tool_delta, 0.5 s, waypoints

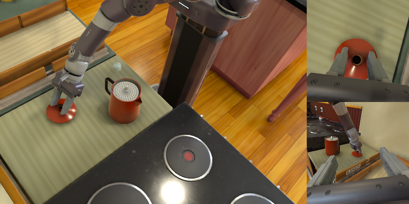R -163 648 1034, -3 7 -100, -94 -33 0, 94. L -208 888 563, -33 84 -43, -79 0 61, 44. Base. Camera 930, 12 81 57, 99 -15 0

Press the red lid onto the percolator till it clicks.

R500500500500500500500 L500500499500500500456
